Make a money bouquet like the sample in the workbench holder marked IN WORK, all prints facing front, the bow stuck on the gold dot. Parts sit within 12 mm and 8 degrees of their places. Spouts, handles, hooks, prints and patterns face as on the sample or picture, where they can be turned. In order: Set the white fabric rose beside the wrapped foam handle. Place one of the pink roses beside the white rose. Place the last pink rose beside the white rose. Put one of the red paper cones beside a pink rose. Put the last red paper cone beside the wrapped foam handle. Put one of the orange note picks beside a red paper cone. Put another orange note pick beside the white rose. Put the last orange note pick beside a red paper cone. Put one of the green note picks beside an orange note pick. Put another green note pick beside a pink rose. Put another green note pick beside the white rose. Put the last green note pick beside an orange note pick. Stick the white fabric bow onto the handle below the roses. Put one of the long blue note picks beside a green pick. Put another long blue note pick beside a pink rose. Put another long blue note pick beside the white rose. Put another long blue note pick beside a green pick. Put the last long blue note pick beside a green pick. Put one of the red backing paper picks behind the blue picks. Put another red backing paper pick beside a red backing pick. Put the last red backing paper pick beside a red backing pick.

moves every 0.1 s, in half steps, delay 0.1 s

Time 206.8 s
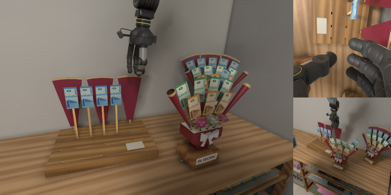C519 R487531429489599505469492595018t500478675i530519677m500519678r470519678e539380355

R407526498507502493500
R421526500505502494500
R444524501504502495500
R464520501
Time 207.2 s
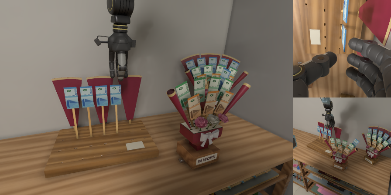C519 R468537429495599509470490595018t500478675i530519677m500519678r470519678e520388352

R483510500503500500500
hold
hold
hold
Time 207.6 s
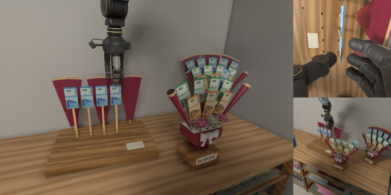C519 R465539429496599510470489595018t500478675i530519677m500519678r470519678e515391351

R501516502
R500530503
R498538504500500497500
R497538502t500501500m500499500
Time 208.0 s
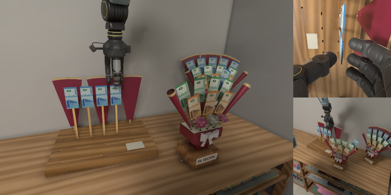C519 R465543430496599510470489595018t500478675i530519677m500519678r470519678e514393352

R497534500t500504500i500496500m500496500r500496500
R500526503m500496500
R502516503t500504500m500495500
Rt500504500i500496500m500495500r500496500
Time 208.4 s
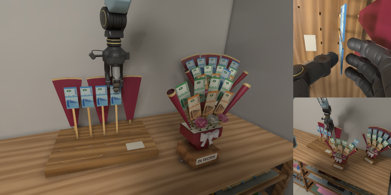C519 R465550430497599510470489595011t500481675i530516677m500516678r470516678e512399354

R500498500t500504500m500495500r500496500
Rt500504500i500496500m500495500r500496500
Rt500504500i500496500m500495500r500496500
R500496500500502500500t500504500m500496500r500496500
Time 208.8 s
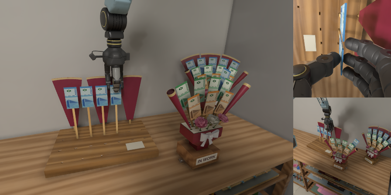C519 R465550430497599510470489595001t500486675i530512678m500510678r470512678e512400354

R500478503t500499501i500496501m500499500r500496501
R499456506t500499500i500496500m500500499r500496500
R500446503t500503499i500500499m500497499r500500499
R500450500t500510496i500498498m500494498r500498498
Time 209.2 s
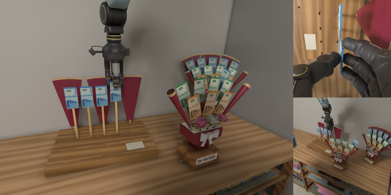C519 R464544431497599511471489595000t500486676i530508678m500509678r470508678e512397353

R500470500t500515493i500496497m500492497r500495497
Rt500515493i500495497m500491496
Ri500495498m500490496r500494498
R500500500t500513494
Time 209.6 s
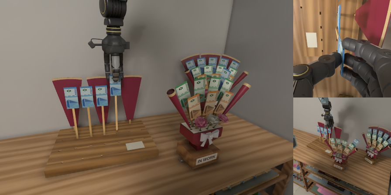C519 R464538431497599510471489595000t500489675i530508676m500509678r470507677e514392351

R504496499
R516486498
R533474498498498501500
R562466497495498503500
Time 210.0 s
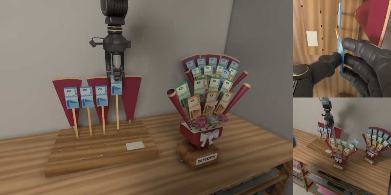C519 R467536431497599510470489595000t500489675i530508677m500509678r470507677e515391351

R588462499493498505500
R604464497493498505500e589456508
R605466496493498505500e591458506
R605468496492498503500e587464504
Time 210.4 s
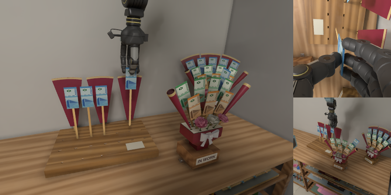C519 R486529430493600507469492595000t500489675i530508677m500509678r470507677e529381352

R604468497492498503500
R605472496492498503500
R605470496493496505500
R607472495492496503500
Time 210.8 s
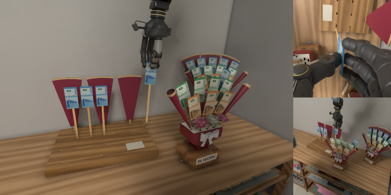C519 R506523430491600503468495595000t500489675i530508677m500509678r470507677e548374352

R606472498492498503500
R606476498492498503500
R606476498493498505500
R607476495493498505500
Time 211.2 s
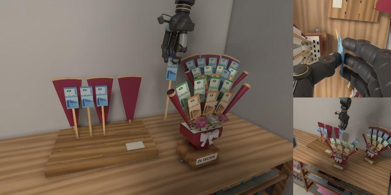C519 R532516429488599497466498594000t500489675i530508677m500509678r470507677e565369350

R607476495492498503500
R605478496492498503500
R604480494493498505500
R599486493493498505500
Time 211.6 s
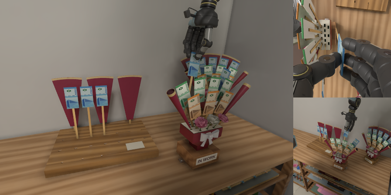C519 R553512428485599493464501593000t500489675i530508677m500509678r470507677e580367347

R587492494494498502500
R563504495496498501500
R535512494497498502500
R517510496
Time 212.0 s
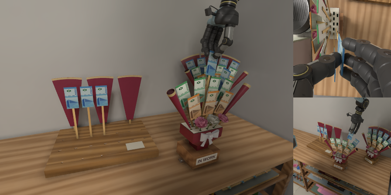C519 R572510426483598489463504593000t500489675i530508677m500509678r470507677e591367346

R506504498499500498500
hold
hold
hold
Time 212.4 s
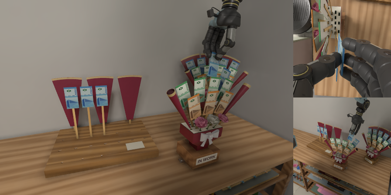C519 R573511426483598488462505592000t500489675i530508677m500509678r470507677e592368346

R500504497
R499508496
R498510494
R499510496
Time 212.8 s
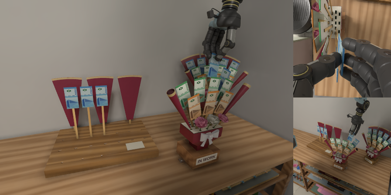C519 R573512425483598488462505593000t500489675i530508677m500509678r470507677e592369347

R500510497e511506502
R499508498e510506500
R498508497m500489496e503504500
R497510495e500502503
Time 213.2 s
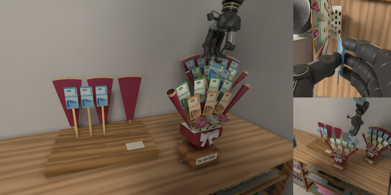C519 R573514425483598488462505593000t500489675i530508677m500509678r470507677e594370347

R494512495e500502503
R495514496e500502503
R497514495e498502501
R495516493503498500500
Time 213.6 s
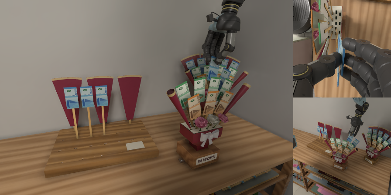C519 R573516424483598488462505593000t500489675i530508677m500509678r470507677e594370347

R495514493
R497514495500500500500
R498514497
R496514498
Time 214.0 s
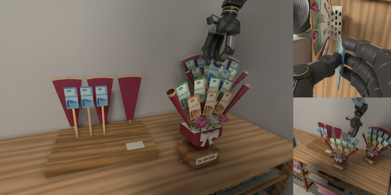C519 R573518423483598489462504592000t500489675i530508677m500509678r470507677e594370348

R495514496
R497514495
R497514495
R497514495
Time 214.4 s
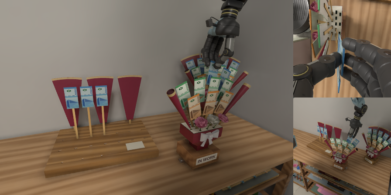C519 R572520423483598489462504592000t500489675i530508677m500509678r470507677e594371348

R498514497t500512495m500488495
R498516497
R496516498
R495514496
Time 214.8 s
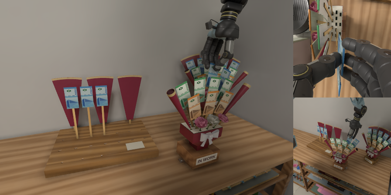C519 R572523422483598489462504592000t500489675i530508677m500509678r470507677e594372349

R497512495
R498510497
hold
hold
R499504498t500510496i500496499m500489495
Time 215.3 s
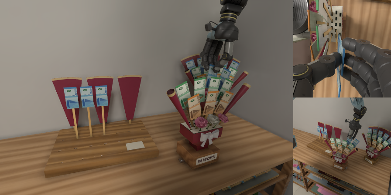C519 R572524422483598489462504592000t500489675i530508677m500509678r470507677e594373350

R499500498500500500500t500505498i500498499m500495498r500498499
Rt500500499i500500499m500500501r500501500
Rt500499500i500501500m500501500
Ri500501500r500501500
R500500500
R501492502t500499500i500501500m500501500r500501500
R502478503t500496500i500505500m500504500r500505500
R502454506t500490500i500509500m500510499r500510500
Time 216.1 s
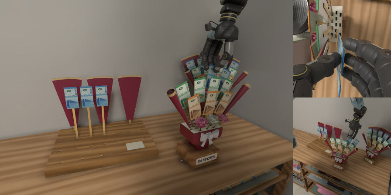C519 R572524422483598489462504592000t500487675i530510677m500510679r470509677e594372349

R495438506502500499500i500508501m500508499
R459444505503502498500t500495501r500506501
R419460504505502497500
R399482503505502497500
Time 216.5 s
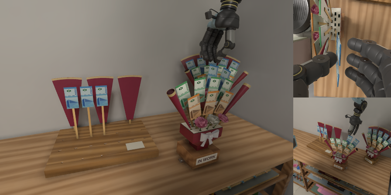C519 R571513423484598490462503593016t500479675i530518677m500518678r470517677e590366345

R395500501505502497500r500501500
R398510502505502497500i500501501
R397516500505502497500
R396520499505502497500i500501500
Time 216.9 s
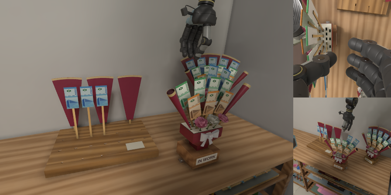C519 R549510424486599494464500593018t500478676i530519678m500519678r470519678e577364345

R397522500505502497500
R398522502506502498500
R400526501506502498500
R400526501505502497500
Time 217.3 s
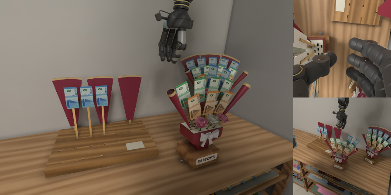C519 R524515424489599498466498594018t500478676i530520678m500519678r470519678e562366348

R398526499505502497500
R398528499506502498500
R398528499506502498500
R401528499505502497500
